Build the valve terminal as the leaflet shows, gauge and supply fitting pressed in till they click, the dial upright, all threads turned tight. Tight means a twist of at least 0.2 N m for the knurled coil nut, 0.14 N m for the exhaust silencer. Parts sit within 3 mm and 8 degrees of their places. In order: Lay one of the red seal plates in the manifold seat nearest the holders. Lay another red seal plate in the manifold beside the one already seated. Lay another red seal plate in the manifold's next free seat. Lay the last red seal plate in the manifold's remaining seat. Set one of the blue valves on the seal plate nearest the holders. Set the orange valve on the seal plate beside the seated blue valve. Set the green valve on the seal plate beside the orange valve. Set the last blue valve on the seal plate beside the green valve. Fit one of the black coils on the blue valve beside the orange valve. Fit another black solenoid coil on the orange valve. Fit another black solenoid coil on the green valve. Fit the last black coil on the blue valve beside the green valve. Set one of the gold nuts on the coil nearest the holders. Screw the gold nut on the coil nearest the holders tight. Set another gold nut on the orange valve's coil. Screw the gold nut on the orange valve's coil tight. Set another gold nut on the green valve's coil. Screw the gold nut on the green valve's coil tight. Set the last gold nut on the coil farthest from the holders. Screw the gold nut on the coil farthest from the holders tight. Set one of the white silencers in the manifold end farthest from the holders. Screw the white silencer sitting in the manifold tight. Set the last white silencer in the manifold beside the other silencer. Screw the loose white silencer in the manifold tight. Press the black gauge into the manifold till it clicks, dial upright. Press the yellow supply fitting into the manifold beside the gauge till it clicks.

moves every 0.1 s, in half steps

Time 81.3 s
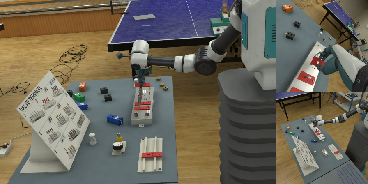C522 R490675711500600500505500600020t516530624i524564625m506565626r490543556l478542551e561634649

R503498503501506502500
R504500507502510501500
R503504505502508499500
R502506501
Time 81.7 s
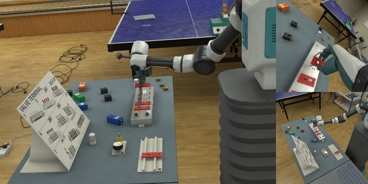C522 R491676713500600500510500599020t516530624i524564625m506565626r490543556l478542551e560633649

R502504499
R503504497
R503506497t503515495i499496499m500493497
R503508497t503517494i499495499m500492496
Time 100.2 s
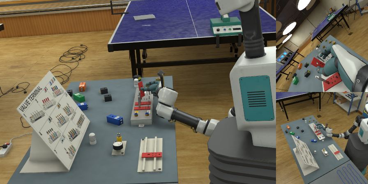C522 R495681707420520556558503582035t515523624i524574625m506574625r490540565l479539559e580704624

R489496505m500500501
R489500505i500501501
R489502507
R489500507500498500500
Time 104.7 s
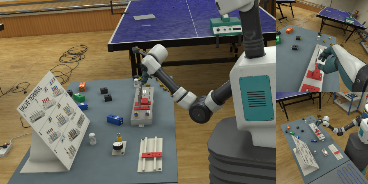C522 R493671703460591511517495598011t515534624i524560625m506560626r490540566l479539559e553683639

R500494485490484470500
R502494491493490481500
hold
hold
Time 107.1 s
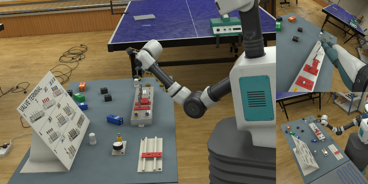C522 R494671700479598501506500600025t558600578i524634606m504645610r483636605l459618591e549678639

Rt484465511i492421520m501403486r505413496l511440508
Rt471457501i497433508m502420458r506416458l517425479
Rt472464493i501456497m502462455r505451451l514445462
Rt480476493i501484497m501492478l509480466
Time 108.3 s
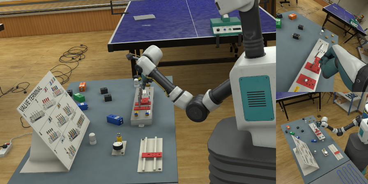C522 R493679699479598501506500600000t521544580i517548624m506544575r490540566l478539560e551683637

R499552496
R501550498
R501540498
R501524498
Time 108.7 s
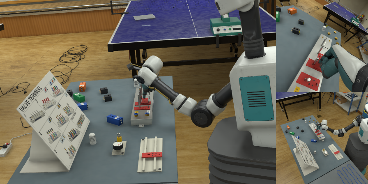C522 R493690699479598501506500600000t521544580i517548624m506544575r490540566l478539560e556688634

R501514498
R501506498
R501502498
hold
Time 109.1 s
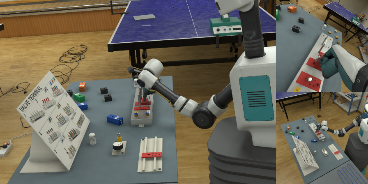C522 R493693699479598501506500600000t521544580i517548624m506544575r490540566l478539560e557689634

hold
Ri500498500
hold
Ri500499500
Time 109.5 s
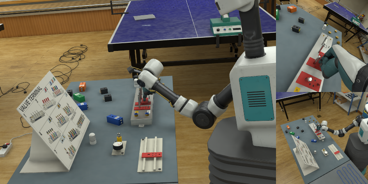C522 R493693699479598501506500600000t521544580i517546624m506544575r490540566l478539560e557689634

Ri500501501
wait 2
R501498498
R499502498
hold
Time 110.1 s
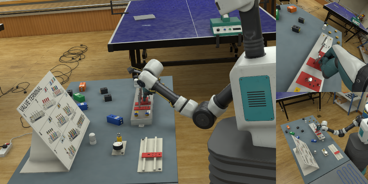C522 R493693699479598502506500600000t521544580i518546624m506544575r490540566l478539560e557689634

R501500498
Ri499502501
Ri499503501
Ri499504501
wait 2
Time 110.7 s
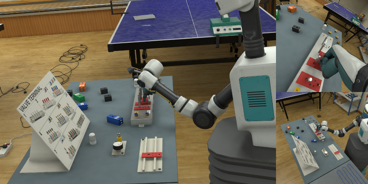C522 R493693699479598502506500600000t521544580i518546624m506544575r490540566l478539560e557689634

R502500506
R503500512
R503500518
R501500520i499505502
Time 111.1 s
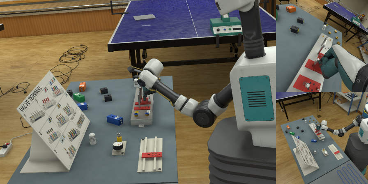C522 R493693702479598501506500600000t521544580i518545624m506544575r490540566l478539560e558688636

R501500520
R503500520i499506502
R503502520i499507502
R501504520
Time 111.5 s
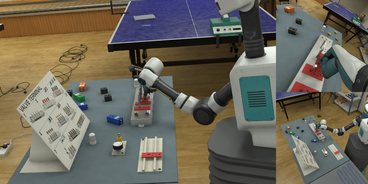C522 R494693707479598501506500600000t521544580i518546624m506544575r490540566l478539560e558687640

R503504526i498507502
R502504531
R503500532i499505501
R503502532
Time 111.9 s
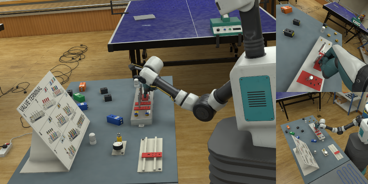C522 R494694713479598501506500600000t521544580i517547624m506544575r490540566l478539560e559685644

R503502534
R503500532
R503500532
R503500534
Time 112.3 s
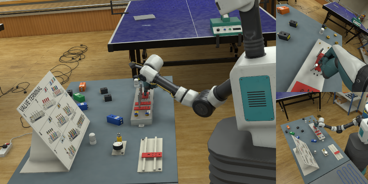C522 R494694721479598501506500600000t521544580i518545624m506544575r490540566l478539560e559682649

R503500534
R503500532i499507502
R501500529
R502500524i499508502
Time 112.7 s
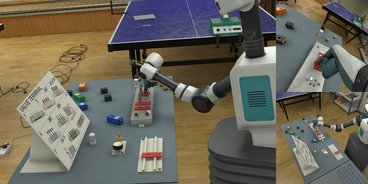C522 R495694728479598501506500600000t521544580i518545624m506544575r490540566l478539560e559679653

R502500516
R501496510
R502476506i498509502
R503452503i498509502
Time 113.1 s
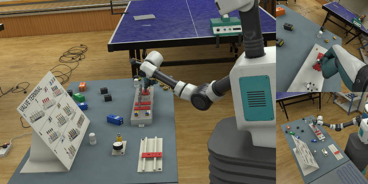C522 R495693730479598501506500600000t521544580i517549625m506544575r490540566l478539560e559677655

R505424503i499502501
R507414502500496500500i500499500
R505430503504474499500i500498499
R501454504507450496500i500498499
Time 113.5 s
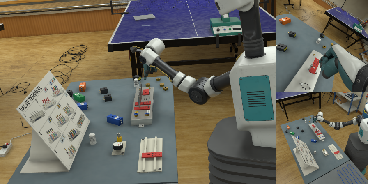C522 R496678731479598501498499600000t521544580i517549625m506544575r490540566l478539560e557671658

R499476504509438494500i500499500
R499486504509432494500
R497490503509428494500
R496492501509430495500
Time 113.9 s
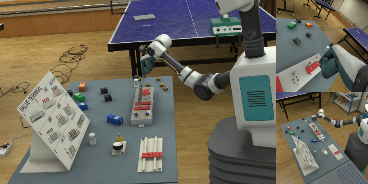C522 R495675733486599497444494583000t521544580i517548624m506544575r490540566l478539560e564669665

R498492501509430495500
R499494502509430494500
R497494503509430494500
R497494503509430495500
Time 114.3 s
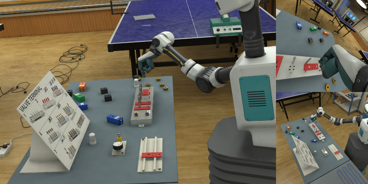C522 R495674734492600497413494549000t521544580i517548625m506544575r490540566l478539560e567663671

R498494501509436495500
R500494500509446495500
R499494498506460498500
R501496498504476499500
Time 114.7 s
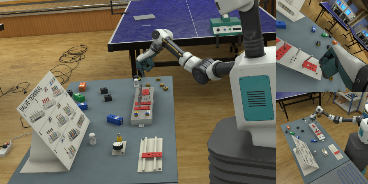C522 R494674735495600500400495508000t521544580i517548625m506544575r490540566l478539560e564654674

R503496497502488499500
R501496496
hold
hold
Rt500500502i500503501
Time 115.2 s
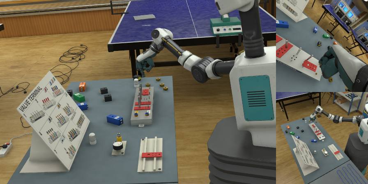C522 R494674735495600500400495505000t521544580i517548625m506544575r490540566l478539560e563652674

Rt499498518i498517504
Rt496481538i497538504
Rt495458540i498548499l501500500
Rt495448524i500535497
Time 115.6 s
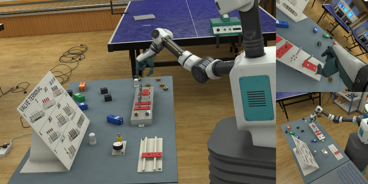C522 R494674735495600500400495505035t517517622i515590628m506544575r490540566l478539560e563652674

Rt498465508i501521496
Rt499482499i500510497
Rt500493498i500506498
hold
